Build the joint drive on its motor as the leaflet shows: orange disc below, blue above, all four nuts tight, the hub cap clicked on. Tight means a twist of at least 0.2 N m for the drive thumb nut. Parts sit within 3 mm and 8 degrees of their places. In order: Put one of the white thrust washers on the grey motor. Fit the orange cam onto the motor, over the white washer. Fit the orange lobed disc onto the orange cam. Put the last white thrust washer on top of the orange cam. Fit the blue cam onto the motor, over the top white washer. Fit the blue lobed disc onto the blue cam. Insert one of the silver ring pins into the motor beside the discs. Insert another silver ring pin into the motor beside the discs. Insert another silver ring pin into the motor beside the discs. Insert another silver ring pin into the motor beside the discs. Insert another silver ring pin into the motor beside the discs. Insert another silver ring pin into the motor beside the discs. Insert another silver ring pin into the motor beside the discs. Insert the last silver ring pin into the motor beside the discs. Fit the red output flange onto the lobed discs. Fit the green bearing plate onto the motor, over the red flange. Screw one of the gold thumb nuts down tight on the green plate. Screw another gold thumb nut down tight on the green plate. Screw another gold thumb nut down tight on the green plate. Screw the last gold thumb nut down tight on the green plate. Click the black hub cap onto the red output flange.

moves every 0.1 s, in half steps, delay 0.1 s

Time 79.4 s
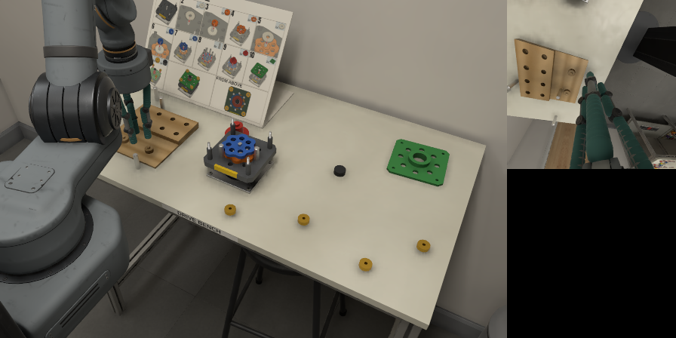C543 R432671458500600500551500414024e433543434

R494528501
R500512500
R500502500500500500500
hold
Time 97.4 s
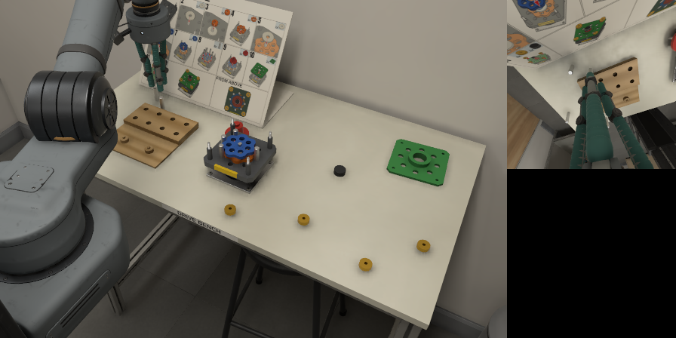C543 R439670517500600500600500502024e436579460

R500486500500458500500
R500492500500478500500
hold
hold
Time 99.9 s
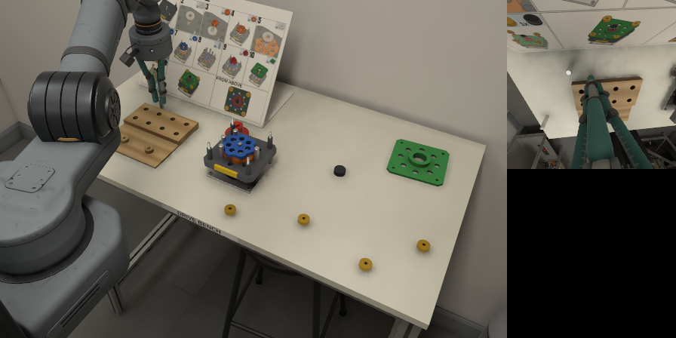C543 R439683516500600500599500517011e437585462

R510456492
R528438478500498500500
R546430460499496502500
R566432447499494502500
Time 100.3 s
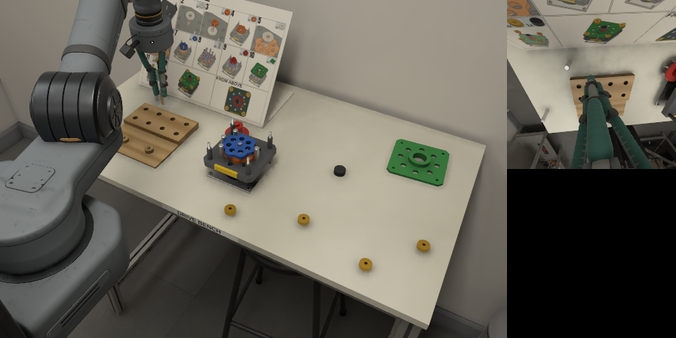C543 R443673513500600501598499518011e441573457

R577442437497492501500
R586454431497492501500
R588460427497492501500
R588464427497492501500
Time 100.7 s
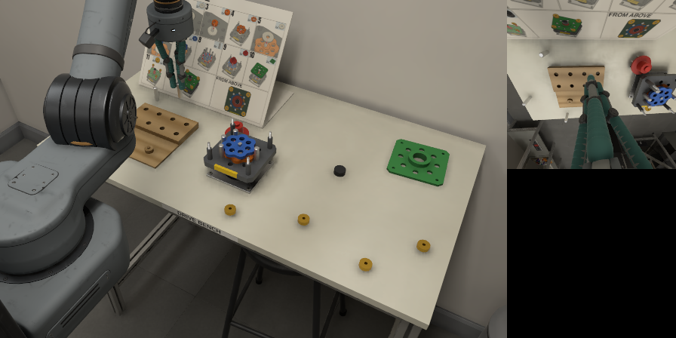C543 R459661499500600501597500524011e453558445

R589468429497492501500
R590472427497492498500
R590476427497492498500
R592486425498492499500
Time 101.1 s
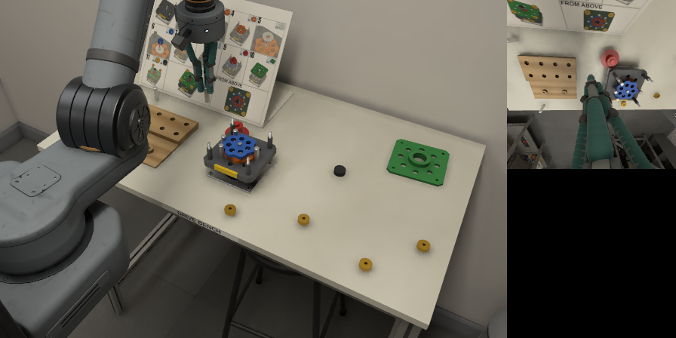C543 R480654481500600501595500530011e464549432

R592498428497492501500
R579520438497492501500
R561542451500494500500
R536546473
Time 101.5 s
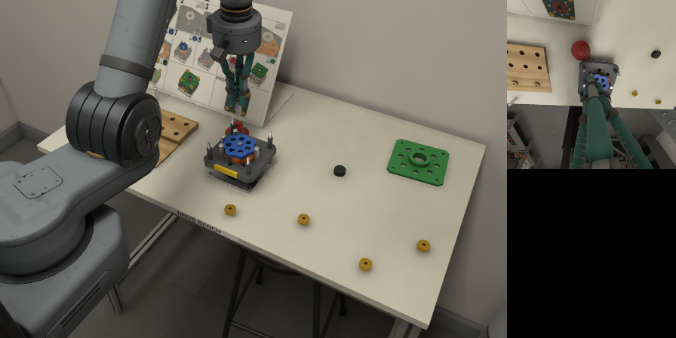C543 R497658467499600500593501535011e475549425

R514538490
R502522497498500499500
hold
hold
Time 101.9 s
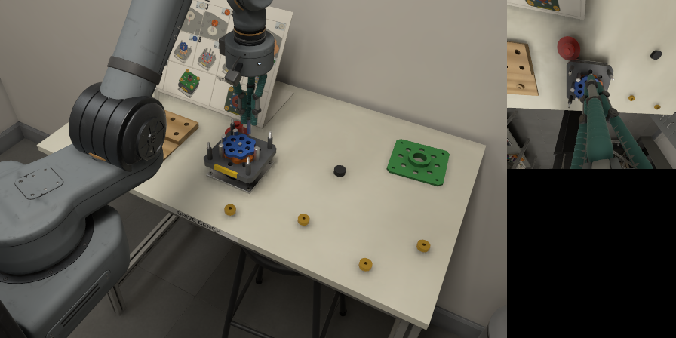C543 R499663466500600500593500536011e478551426

R500500500
R500504500
R500514500
R500522500
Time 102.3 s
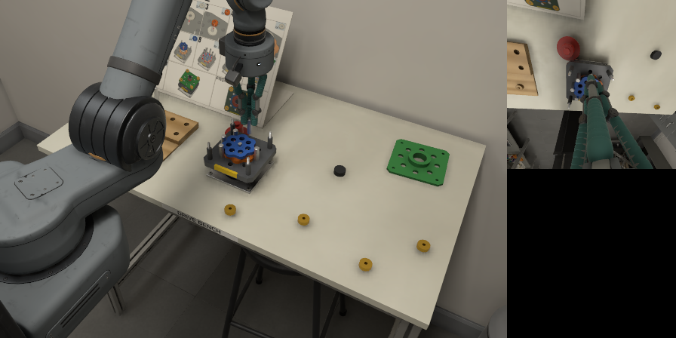C543 R499664466500600500593500536011e478551427

R500524500
R500522500
R500518500
R500514500
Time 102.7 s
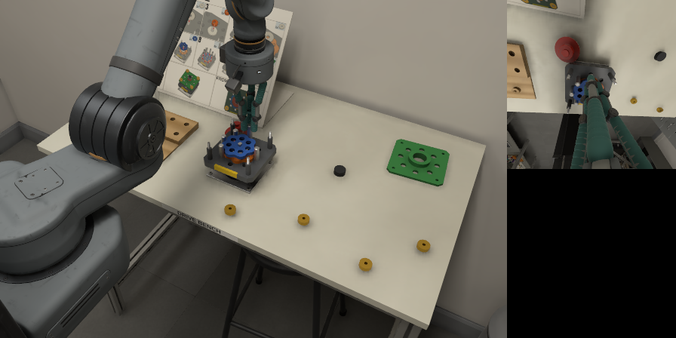C543 R499669466500600500593500536011e479554429

R500512500
R500512500
hold
R501504503
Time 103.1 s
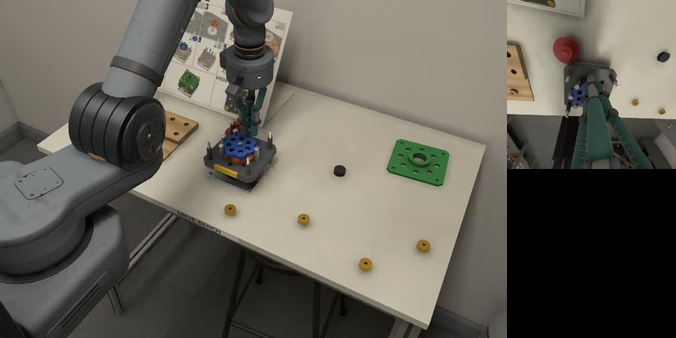C543 R499671465500600500593501536011e480555430

hold
hold
hold
R500500500501500498510
